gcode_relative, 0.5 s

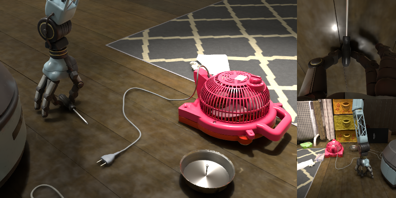R 401 276 30, 0 0 -100, -86 -51 0, 21, tips 0 -25 175, 30 94 176, 0 20 178, -30 94 176. Camera 544 -824 707, 12 84 -53, 99 -14 1

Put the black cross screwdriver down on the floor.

G91 G1 X0.0 Y0.0 Z0.0 A0.0 B0.0 C0.0 S28.2
M100 (thumb) 0.0 -5.4 0.3
M100 (index) 0.0 1.8 -0.9
M100 (middle) 0.0 6.9 0.5
M100 (ring) 0.0 2.0 -1.0
